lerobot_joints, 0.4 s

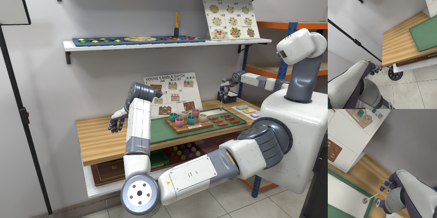R joints 77 65 -75 52 -105 49 -167, 648 -657 116, 7 -3 -100, 91 -40 7, 11, tips 15 28 125, 15 65 125, 6 44 74, -10 40 66, -21 39 59. L joints 56 57 -28 115 59 -97 36, 539 317 236, 0 0 -100, -100 0 0, 96, tips 15 12 123, 21 -106 124, 4 -106 125, -12 -107 122, -28 -104 102. Torso joints 700. Base. Camera -95 791 675, 63 -68 -39, -73 -68 2
{"right_j1.pos": 77.0, "right_j2.pos": 65.2, "right_j3.pos": -74.8, "right_j4.pos": 51.7, "right_j5.pos": -104.8, "right_j6.pos": 48.8, "right_j7.pos": -167.0, "right_grip.pos": 11, "right_thumb_x.pos": 14.6, "right_thumb_y.pos": 28.5, "right_thumb_z.pos": 124.7, "right_index_x.pos": 15.4, "right_index_y.pos": 64.6, "right_index_z.pos": 125.5, "right_middle_x.pos": 6.4, "right_middle_y.pos": 43.7, "right_middle_z.pos": 74.2, "right_ring_x.pos": -10.1, "right_ring_y.pos": 40.3, "right_ring_z.pos": 66.1, "right_little_x.pos": -21.2, "right_little_y.pos": 39.1, "right_little_z.pos": 59.4, "left_j1.pos": 55.7, "left_j2.pos": 57.2, "left_j3.pos": -28.5, "left_j4.pos": 114.6, "left_j5.pos": 59.3, "left_j6.pos": -97.1, "left_j7.pos": 36.2, "left_grip.pos": 100, "left_thumb_x.pos": 15.1, "left_thumb_y.pos": 12.0, "left_thumb_z.pos": 123.1, "left_index_x.pos": 21.1, "left_index_y.pos": -105.7, "left_index_z.pos": 124.2, "left_middle_x.pos": 4.0, "left_middle_y.pos": -106.2, "left_middle_z.pos": 125.3, "left_ring_x.pos": -12.5, "left_ring_y.pos": -106.9, "left_ring_z.pos": 121.5, "left_little_x.pos": -28.1, "left_little_y.pos": -104.4, "left_little_z.pos": 102.2, "t1.pos": 699.5, "forward.pos": 0.0, "left.pos": 0.0, "turn_left.pos": 0.0}

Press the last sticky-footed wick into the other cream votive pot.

{"right_j1.pos": 77.7, "right_j2.pos": 65.4, "right_j3.pos": -74.7, "right_j4.pos": 52.2, "right_j5.pos": -105.1, "right_j6.pos": 49.7, "right_j7.pos": -166.7, "right_grip.pos": 11, "right_thumb_x.pos": 14.5, "right_thumb_y.pos": 28.4, "right_thumb_z.pos": 124.7, "right_index_x.pos": 15.3, "right_index_y.pos": 65.0, "right_index_z.pos": 125.5, "right_middle_x.pos": 6.4, "right_middle_y.pos": 43.6, "right_middle_z.pos": 74.2, "right_ring_x.pos": -10.2, "right_ring_y.pos": 40.1, "right_ring_z.pos": 66.5, "right_little_x.pos": -21.5, "right_little_y.pos": 39.1, "right_little_z.pos": 59.6, "left_j1.pos": 55.6, "left_j2.pos": 57.3, "left_j3.pos": -28.5, "left_j4.pos": 114.7, "left_j5.pos": 59.3, "left_j6.pos": -97.1, "left_j7.pos": 36.2, "left_grip.pos": 100, "left_thumb_x.pos": 15.1, "left_thumb_y.pos": 12.0, "left_thumb_z.pos": 123.1, "left_index_x.pos": 21.1, "left_index_y.pos": -105.7, "left_index_z.pos": 124.2, "left_middle_x.pos": 4.0, "left_middle_y.pos": -106.2, "left_middle_z.pos": 125.3, "left_ring_x.pos": -12.5, "left_ring_y.pos": -106.9, "left_ring_z.pos": 121.5, "left_little_x.pos": -28.1, "left_little_y.pos": -104.4, "left_little_z.pos": 102.2, "t1.pos": 699.5, "forward.pos": 0.0, "left.pos": -0.1, "turn_left.pos": 0.0}
